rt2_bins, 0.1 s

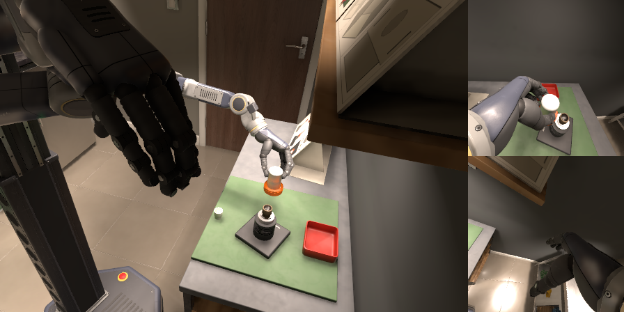R 547 -104 1421, 0 0 -100, 100 0 0, 96, tips 15 -12 123, 21 106 124, 4 106 125, -13 107 122, -28 104 102. L 509 397 1038, 33 -60 -73, -87 -48 0, 34, tips 15 -23 124, 22 -72 125, 4 -71 125, -12 -66 121, -28 -68 109. Base. Camera 746 -267 1592, -40 70 -59, 84 53 6

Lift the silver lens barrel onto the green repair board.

0 128 128 128 128 128 128 0 128 128 128 128 128 128 128 128 128 128 128 128 128 128 128 125 140 123 129 128 132 205 128 128 128 128 128 128 128 128 128 128 128 128 128 128 128 128 128 128
